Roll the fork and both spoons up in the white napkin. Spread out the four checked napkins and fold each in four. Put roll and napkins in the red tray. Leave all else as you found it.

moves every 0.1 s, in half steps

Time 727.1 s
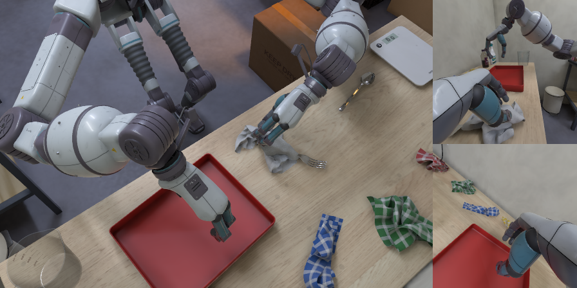C561 R492699316499600500572500431057t521519653i530596655m506596655e380701367 L527722386445583498534525590022t521463653i530421655m506420654e603719513

hold
hold
hold
hold
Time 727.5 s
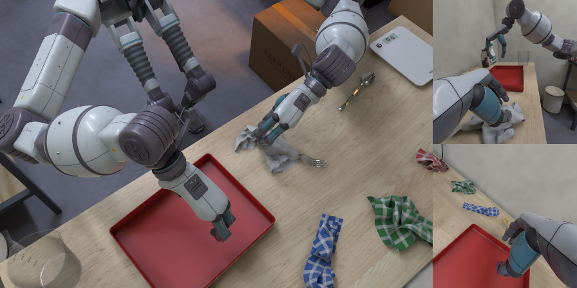C561 R492699316499600500572500431057t521519653i530596655m506596655e380701367 L527722386445583498534525590022t521463653i530421655m506420654e603719513

hold
hold
hold
hold
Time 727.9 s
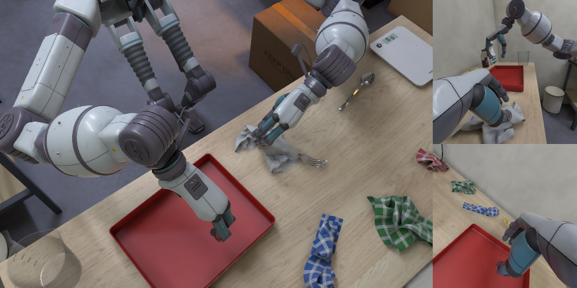C561 R492699316499600500572500431057t521519653i530596655m506596655e380701367 L527722386445583498534525590022t521463653i530421655m506420654e603719513

hold
hold
hold
hold
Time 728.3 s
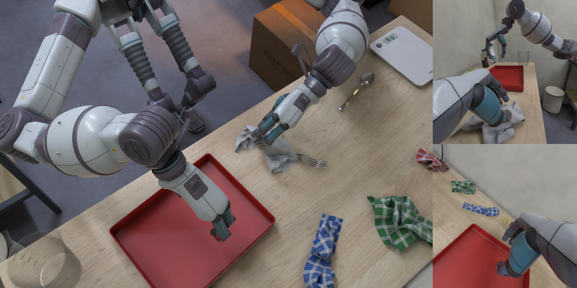C561 R492699316499600500572500431057t521519653i530596655m506596655e380701367 L527722386445583498534525590022t521463653i530421655m506420654e603719513

hold
hold
hold
hold
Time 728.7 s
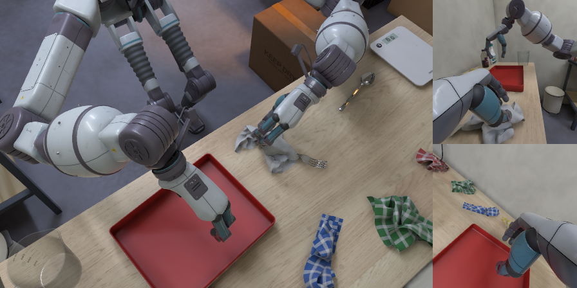C561 R492699316499600500572500431057t521519653i530596655m506596655e380701367 L527722386445583498534525590022t521463653i530421655m506420654e603719513

hold
hold
hold
hold
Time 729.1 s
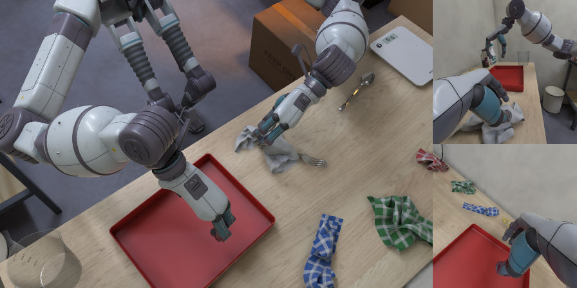C561 R492699316499600500572500431057t521519653i530596655m506596655e380701367 L527722386445583498534525590022t521463653i530421655m506420654e603719513

hold
hold
hold
hold
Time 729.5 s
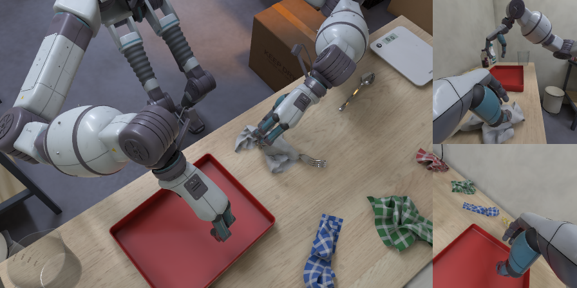C561 R492699316499600500572500431057t521519653i530596655m506596655e380701367 L527722386445583498534525590022t521463653i530421655m506420654e603719513

hold
hold
hold
hold
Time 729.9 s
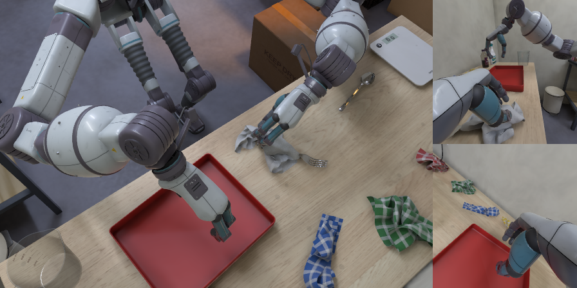C561 R492699316499600500572500431057t521519653i530596655m506596655e380701367 L527722386445583498534525590022t521463653i530421655m506420654e603719513

hold
hold
hold
hold
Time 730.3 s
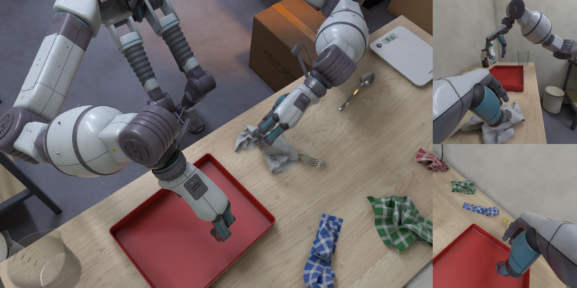C561 R492699316499600500572500431057t521519653i530596655m506596655e380701367 L527722386445583498534525590022t521463653i530421655m506420654e603719513

hold
hold
hold
hold
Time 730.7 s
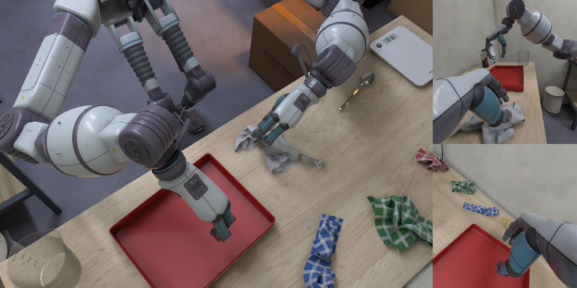C561 R492699316499600500572500431057t521519653i530596655m506596655e380701367 L527722386445583498534525590022t521463653i530421655m506420654e603719513

hold
hold
hold
hold
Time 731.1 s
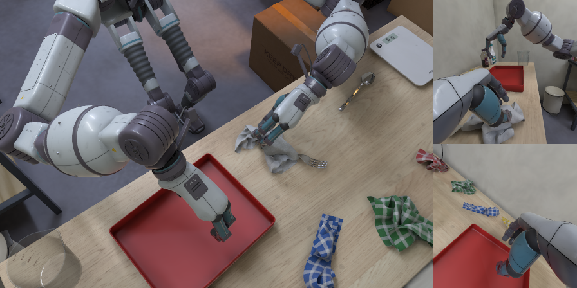C561 R492699316499600500572500431057t521519653i530596655m506596655e380701367 L527722386445583498534525590022t521463653i530421655m506420654e603719513

hold
hold
hold
hold
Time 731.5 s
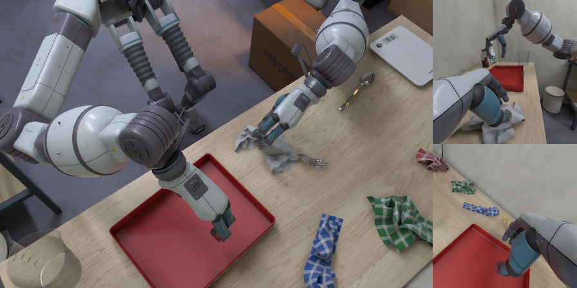C561 R492699316499600500572500431057t521519653i530596655m506596655e380701367 L527722386445583498534525590022t521463653i530421655m506420654e603719513

hold
hold
hold
hold
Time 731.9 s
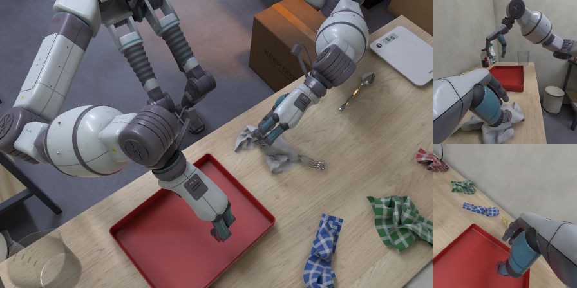C561 R492699316499600500572500431057t521519653i530596655m506596655e380701367 L527722386445583498534525590022t521463653i530421655m506420654e603719513

hold
hold
hold
hold
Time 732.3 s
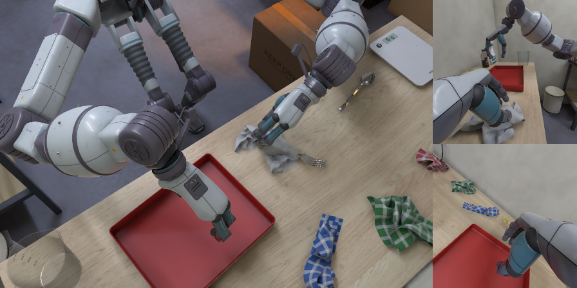C561 R492699316499600500572500431057t521519653i530596655m506596655e380701367 L527722386445583498534525590022t521463653i530421655m506420654e603719513

hold
hold
hold
hold
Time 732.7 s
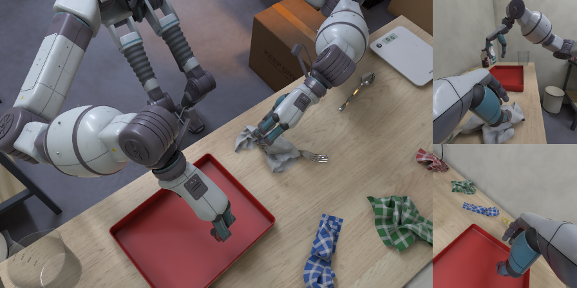C561 R492699316499600500572500431057t521519653i530596655m506596655e380701367 L527722386445583498534525590022t521463653i530421655m506420654e603719513

hold
hold
hold
hold
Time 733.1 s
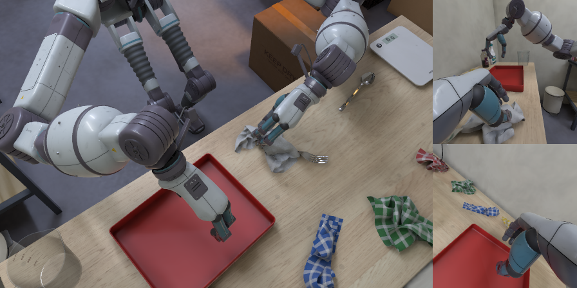C561 R492699316499600500572500431057t521519653i530596655m506596655e380701367 L527722386445583498534525590022t521463653i530421655m506420654e603719513

hold
hold
hold
hold
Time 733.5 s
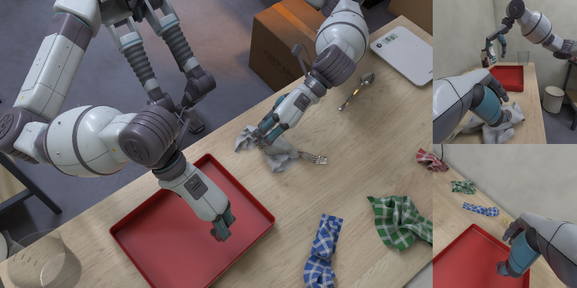C561 R492699316499600500572500431057t521519653i530596655m506596655e380701367 L527722386445583498534525590022t521463653i530421655m506420654e603719513

hold
hold
hold
hold
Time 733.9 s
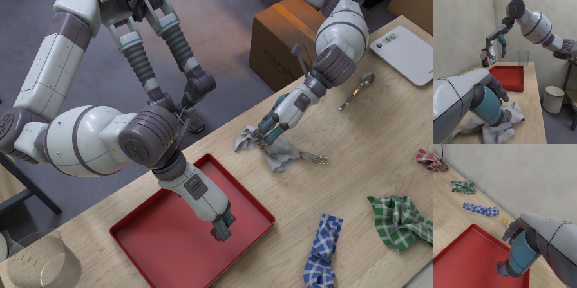C561 R492699316499600500572500431057t521519653i530596655m506596655e380701367 L527722386445583498534525590022t521463653i530421655m506420654e603719513

hold
hold
hold
hold
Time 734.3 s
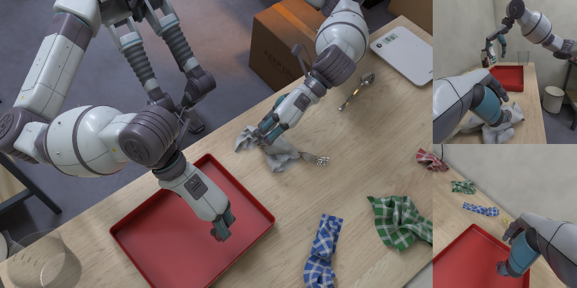C561 R492699316499600500572500431057t521519653i530596655m506596655e380701367 L527722386445583498534525590022t521463653i530421655m506420654e603719513

hold
hold
hold
hold
